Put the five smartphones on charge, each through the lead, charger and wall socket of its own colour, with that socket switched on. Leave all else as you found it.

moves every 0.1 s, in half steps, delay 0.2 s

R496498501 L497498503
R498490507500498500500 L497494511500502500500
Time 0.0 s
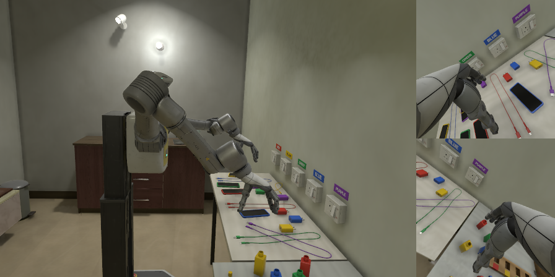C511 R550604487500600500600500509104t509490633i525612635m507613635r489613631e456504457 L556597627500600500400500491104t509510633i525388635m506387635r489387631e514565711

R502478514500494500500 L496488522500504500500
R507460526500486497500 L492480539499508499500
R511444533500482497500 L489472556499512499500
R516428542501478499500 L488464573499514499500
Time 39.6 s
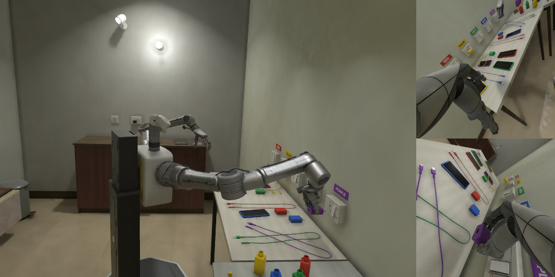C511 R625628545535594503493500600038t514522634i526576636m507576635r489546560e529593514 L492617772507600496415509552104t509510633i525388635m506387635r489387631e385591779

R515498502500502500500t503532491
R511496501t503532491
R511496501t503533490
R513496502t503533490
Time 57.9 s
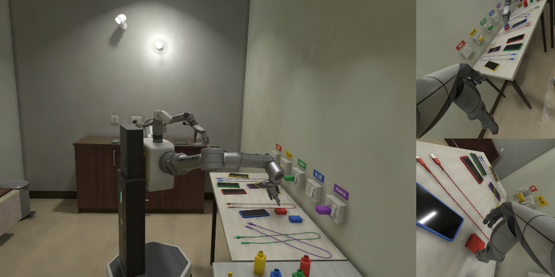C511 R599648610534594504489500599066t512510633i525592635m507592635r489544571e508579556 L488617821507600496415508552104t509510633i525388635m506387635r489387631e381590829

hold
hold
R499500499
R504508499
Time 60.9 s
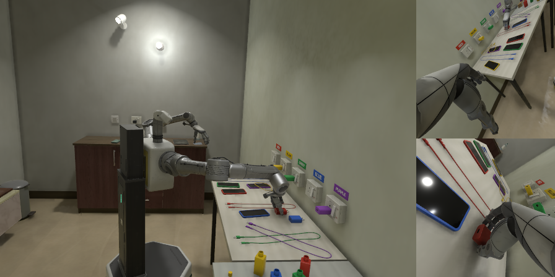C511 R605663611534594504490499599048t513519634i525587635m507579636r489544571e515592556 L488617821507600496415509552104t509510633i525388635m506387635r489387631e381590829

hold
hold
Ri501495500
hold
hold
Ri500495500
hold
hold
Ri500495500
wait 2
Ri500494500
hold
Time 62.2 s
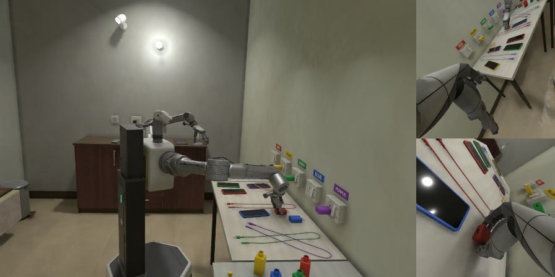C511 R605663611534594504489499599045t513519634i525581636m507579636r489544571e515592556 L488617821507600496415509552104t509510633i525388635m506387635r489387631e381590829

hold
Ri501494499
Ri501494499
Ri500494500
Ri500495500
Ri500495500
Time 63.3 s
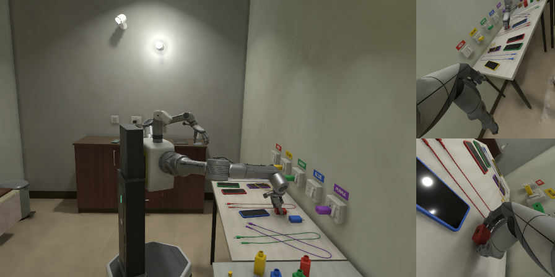C511 R605663611534594504489499599039t514522634i525576636m507577635r489544570e515592556 L488617821507600496415509552104t509510633i525388635m506387635r489387631e381590829

Rt504543484i497474492m499478492r500500497
Rt504543484r500500497
Rt504543483r500501497
Rt504543483r500501497
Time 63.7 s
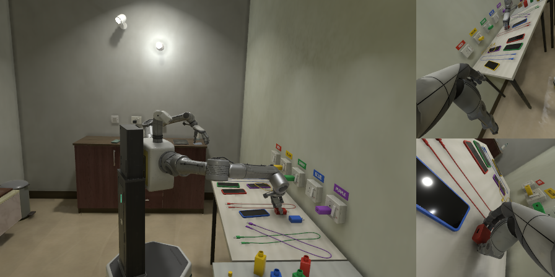C511 R605663611534594504489499599038t514522634i525576636m506576635r489544566e515592556 L488617821507600496415509552104t509510633i525388635m506387635r489387631e381590829

R499500499t504543483r500501497
R499480499t504543483r500501497
R498458504t504543483
R498446537t503540485i498476492m500480492r500501499
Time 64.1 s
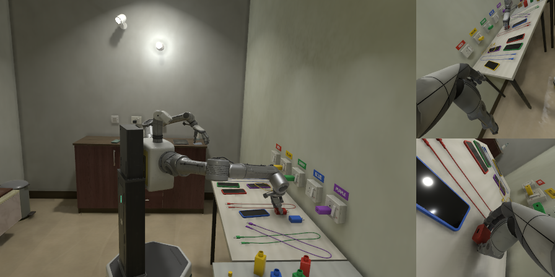C511 R605662611534594504489500599038t514522634i525576636m506576635r489545562e515591556 L488617821507600496415508552104t509510633i525388635m506387635r489387631e381590829

R498450575t502533490i499480494m500484494r500501499
R499460606t502535489i499479494m500483494
R501470620t503540486i498477493m499481493
R501476626501502499500t504544483i497475492m499479492
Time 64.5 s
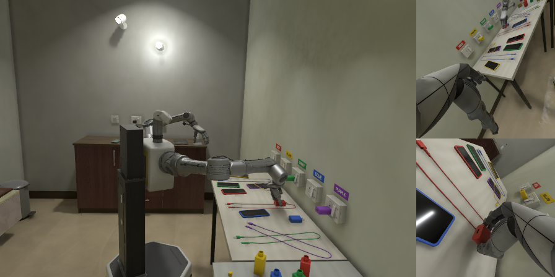C511 R605652625534594503489500599038t514522634i526576636m507576635r489546560e518592558 L488617821507600496415508552104t509510633i525388635m506387635r489387631e381590829

R501476626t504544483e557538543
R499474627t504544483e560534551
R499474627t504544483
R499476625t504544483m498479491
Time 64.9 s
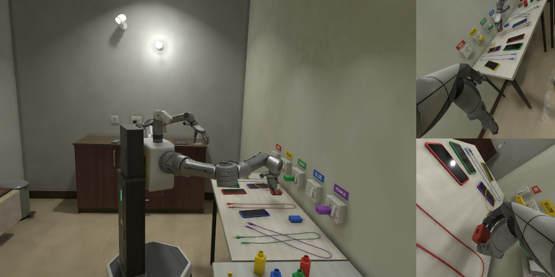C511 R606647652534594503490500600037t514522634i527575636m508576635r489546560e530600567 L488617821507600496415508552104t509510633i525388635m506387635r489387631e381590829

R499476625t504544483
R499476625t504544483
R499476625t504544483
R499476625501502499500t504544483e554512599
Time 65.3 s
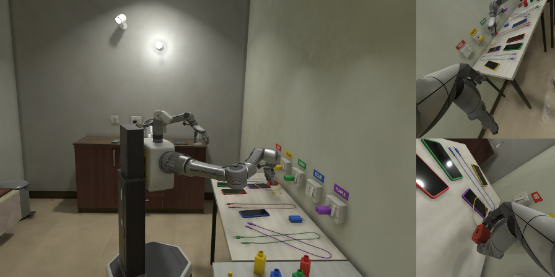C511 R606642679534594503490500600037t514522634i527575636m508576635r489546560e543607583 L488617821507600496415508552104t509510633i525388635m506387635r489387631e381590829

R499476625t504544483e549508604
R499476625t504544483e541504608 Le504504502
R499476625t504544483e537504615
R501476623t504544483e530496616
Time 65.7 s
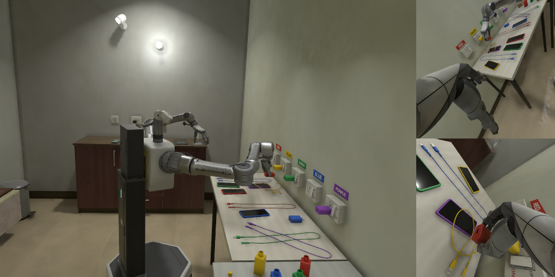C511 R606638706534594503491500600037t514522634i527575636m508576635r489546560e553608605 L488617821507600496415508552104t509510633i525388635m506387635r489387631e380590829

R502476625t504544483
R502478622t505544483
R501476620t505544483
R501478615t505544483
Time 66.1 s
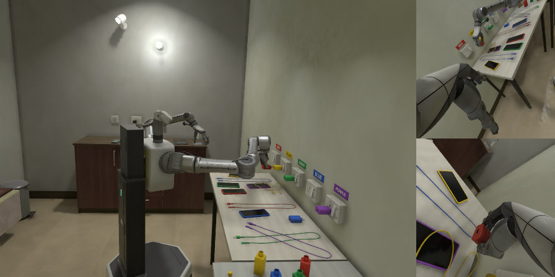C511 R607633733534594503491500600037t514522634i527575636m508576635r489546560e558607630 L488617822507600496415508552104t509510633i525388635m506387635r489387631e381590829

R500480605501502499500t505544483
R500484581t505544483
R500488554t505544483
R503494524t505544483
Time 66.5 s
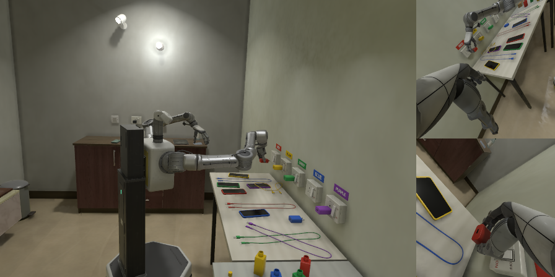C511 R607629756533594502492501600037t514522634i527575636m508576635r489546560e556603654 L488617822507600496415509552104t509510633i525388635m506387635r489387631e380590828

Rt505541485i496477493m498480493
Rt503534489i496481494m498484494
R499498496t503532490i496482495m498485495
R497498497501500499500t503532491
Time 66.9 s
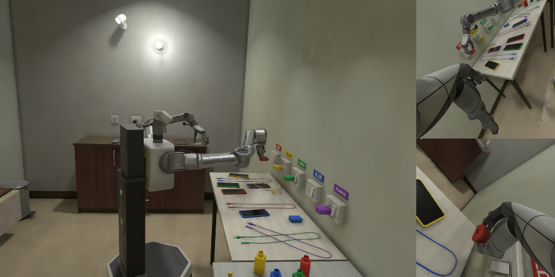C511 R607628759534594502492500600038t514522634i526575636m508576635r489546560e555602658 L488617821507600496415509552104t509510633i525388635m506387635r489387631e380590828

Rt503532491
R506498497501500499500t503532491
R514498498504502499500t503533490
R518498500t503533490
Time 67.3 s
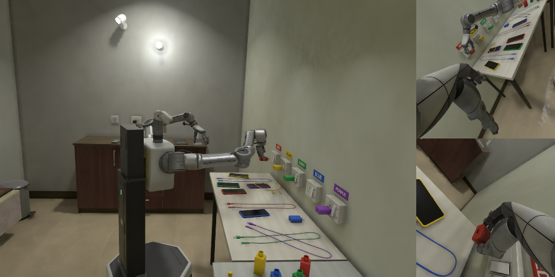C511 R608628759535594503492500600038t514521634i525576636m507576635r489546560e555603658 L488617822507600496415509552104t509510633i525388635m506387635r489387631e380590828

R517498498501502499500t503533490
R514498498t503533490
R513496499t503533490
R514496498t503533490
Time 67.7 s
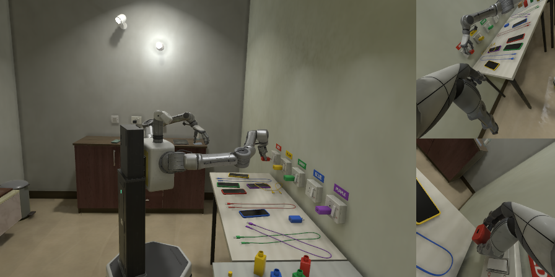C511 R611628760535594504494498600038t514522634i525576636m507576635r489546560e555603660 L488617822507600496415509552104t509510633i525388635m506387635r489387631e380590828

R514496498t503533490
R514498498t503533490
R516498497t503537488i498480494m499483494
R520502498t504541486i498477493m499481493
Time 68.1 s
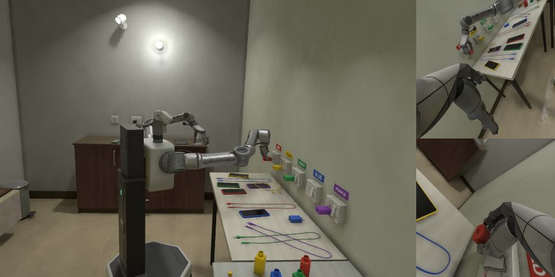C511 R614628760535594504494498600038t514522634i525576636m507576635r489546560e554602662 L488617822508600496415509552104t509510633i525388635m506387635r489387631e380590828

R521502497t505544483i497475492m499479492
R519500497t505545483
R521502497t505545483i497476492m499479491
R524502497t505544483
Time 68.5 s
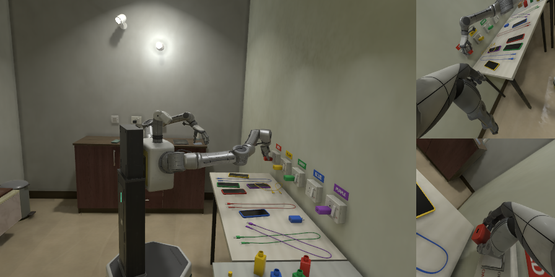C511 R616628760535594504494498600037t514522634i526575636m507575635r489546560e553601665 L487617821508600496415509552104t509510633i525388635m506387635r489387631e381590829

R524502497t505545483
Rt505545483
R516502494t505545483
Rt505545483m497480492
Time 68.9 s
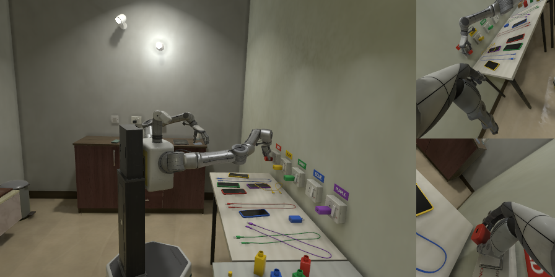C511 R618628761534594504494498600037t514521634i528574636m509575635r489546560e552601667 L488617821508600496415509552104t509510633i525388635m506387635r489387631e381590829

Rt505545483
Rt505545483
R510500496t502524494i497488497m499489496
R503498497501500499500t500499500i500499500m501500500
R500498497i500501500
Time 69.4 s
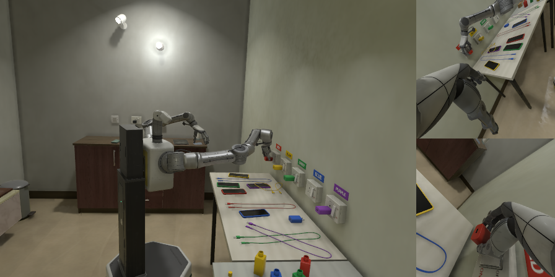C511 R618628761535594504494498600038t514521634i527575636m508575635r489546560e552601667 L488617822508600496415509552104t509510633i525388635m506387635r489387631e381590829

R499498496m500501500
R490494495t500501500i500501500m500501500
R479486495t500501500i500501500m500501500e503494489
R462478494t500497500i500505500m500505500r500500501e508490479
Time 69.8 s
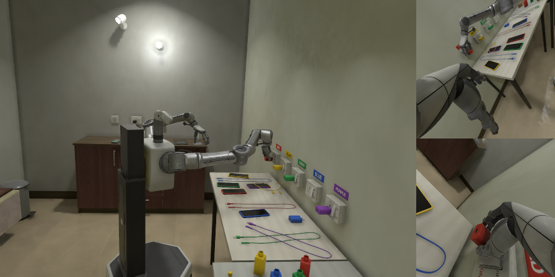C511 R618628761535594504494498600042t513518634i528576636m508577635r489546560e553601665 L488617822507600496415509552104t509510633i525388635m506387635r489387631e381590829

R447470492t499495500i499509500m499508500r500498505
R436476474t499494499i499510499m499510500r500497507
R432488448t499494499i499510499m499510500r500498507
R436502417t499496500r500499506
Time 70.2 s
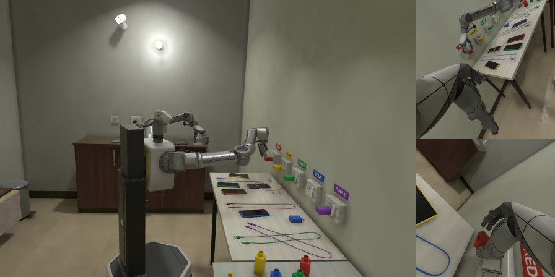C511 R607623759536593504494498600055t513514634i527585636m508585635r489544565e555600656 L488617822508600496415509552104t509510633i525388635m506387635r489387631e380590828

R449510393500498503500i499503500
R468518378
R484520372r500500501e494512376
R495520369
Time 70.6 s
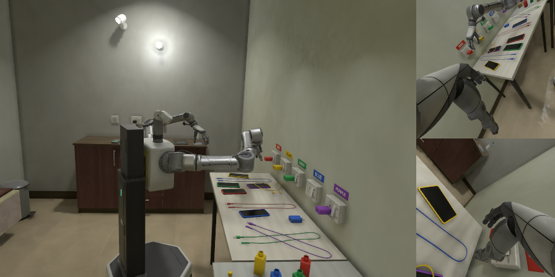C511 R597625738536593505493497600066t512510634i526591635m507592635r489543571e558604631 L488617821508600496415509552104t509510633i525388635m506387635r489387631e380590828

R504518367
R508520369497498503500
R511520369
R511520369
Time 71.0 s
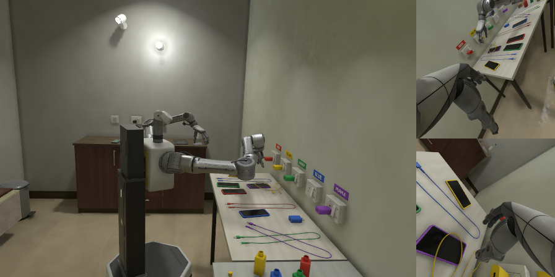C511 R597629711536593505492498600066t512510634i526591635m507592635r489543571e553606605 L488617821508600496415509552104t509510633i525388635m506387635r489387631e380590829

R511520369
R511520369e447478408
R511518369
R509518370499498501500
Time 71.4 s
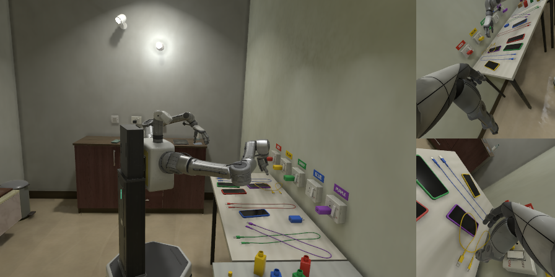C511 R599634684535593505492498600066t512510634i526591635m507592635r489543571e543603583 L488617821507600496415509552104t509510633i525388635m506387635r489387631e381590829

R511518372
R511518372
R511518372
R509518373
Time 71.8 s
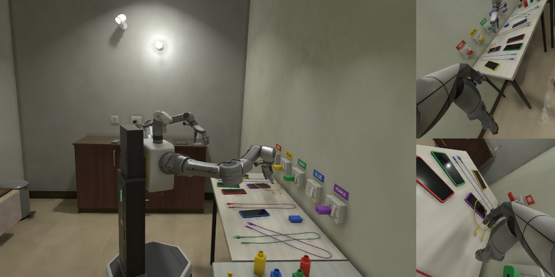C511 R602638657535594505491498600066t512510634i526591635m507592635r489543571e529597567 L488617821507600496415509552104t509510633i525388635m506387635r489387631e381591829

R508520372e449460465
R509518373
R509518373
R511520375499498501500
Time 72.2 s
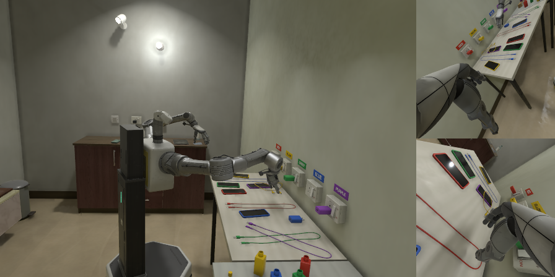C511 R604642630535594505491498600066t512510634i526591635m507592635r489543571e517588559 L488617821508600496415509552104t509510633i525388635m506387635r489387631e381590829

R516518375497498500500
R522518381
R528516388
R530514408
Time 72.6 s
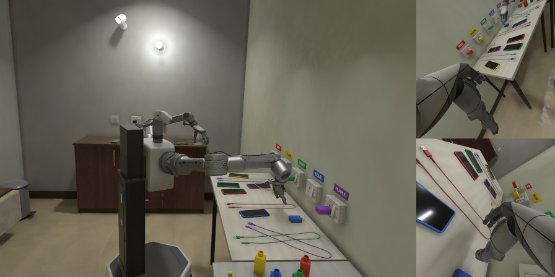C511 R608646604535594505490498599066t512510634i526591635m507592635r489543571e513586556 L488617821508600496415509552104t509510633i525388635m506387635r489387631e381590829

R527512435
R519506461
hold
hold
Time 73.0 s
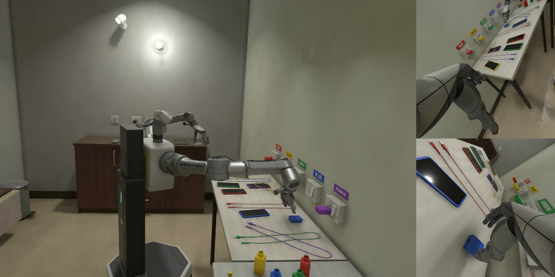C511 R614649588535594505490498599066t512510634i526591635m507592635r489543571e517592557 L488617821507600496415509552104t509510633i525388635m506387635r489387631e381590829

hold
R499498501499500501500
R500500500
R501508501
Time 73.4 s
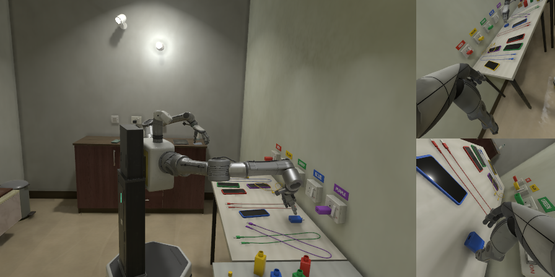C511 R614649588534594504490499600066t512510634i526591635m507592635r489543571e517592558 L488617821507600496415509552104t509510633i525388635m506387635r489387631e381590829

R504518502
R511532503497500500500
R514542504
R514546504e525526513
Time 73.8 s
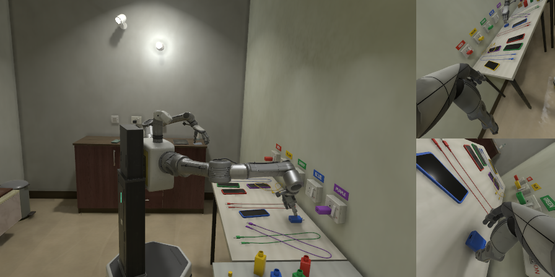C511 R616653588534594503490500600066t512510634i526591635m507592635r489543571e519595558 L488617821507600496415509552104t509510633i525388635m506387635r489387631e381590829

R513540502e522524512
R510526502
R504518502500500500500
R501508501
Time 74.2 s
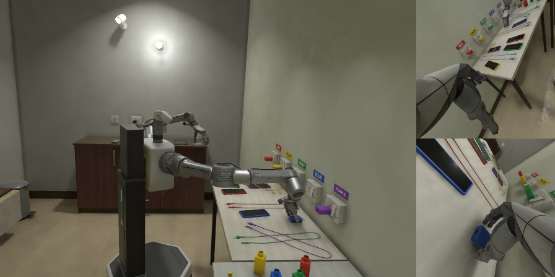C511 R619662589534594503490500599066t512510634i526591635m507592635r489543571e523600560 L488617821507600496415508552104t509510633i525388635m506387635r489387631e381590829

hold
Ri500501501
hold
Rt500502500i500498500m500498500
Rt501505500i500495500m500495500
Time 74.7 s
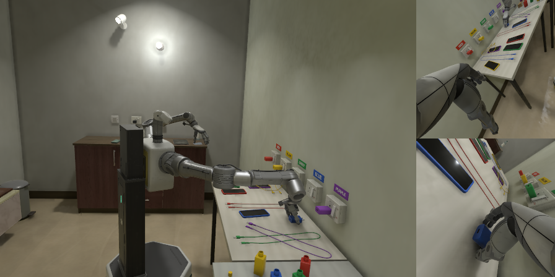C511 R619663589533594504490500599065t512510634i525591636m507592635r489543571e523601561 L488617821507600496415509552104t509510633i525388635m506387635r489387631e381590829

hold
Rt501504500i500495500m500495500
Rt501504500i500495500m500495500
Rt501504500i500495500m500495500
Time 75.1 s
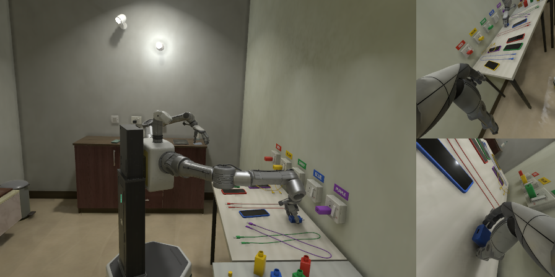C511 R619663590533594504490500599057t513514634i525589635m507586635r489543571e523601561 L488617821507600496415509552104t509510633i525388635m506387635r489387631e381590829

Rt501504500m500495500
Rt501504500i500495500m500495500
Rt501504500m500495500
Rt501504500i500495500m500495500
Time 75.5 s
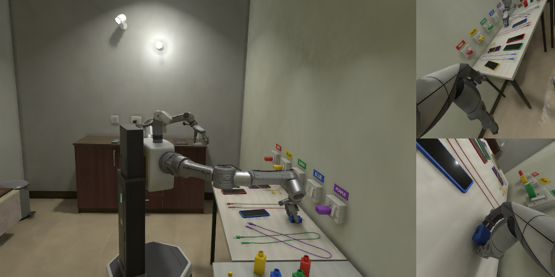C511 R619663590534594504490500599048t513519634i525588635m507580635r489543571e523601561 L488617821507600496415509552104t509510633i525388635m506387635r489387631e381590829

Rt500499500m499500500
Ri500495500
Rm500501500
Ri501495500
hold
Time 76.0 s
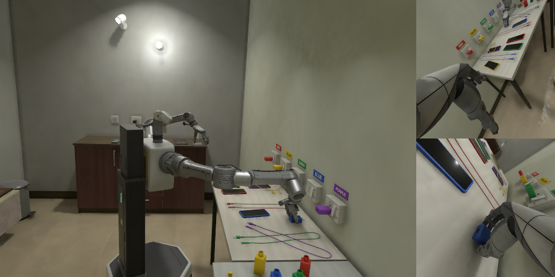C511 R619663590534594504490500599047t513519634i525586636m506579635r489543571e523601561 L488617821507600496415509552104t509510633i525388635m506387635r489387631e381590829

Ri500495500
Ri500495500
Ri500495500
Ri500495500
Ri500494500
hold
Ri501494500
Ri501493500
hold
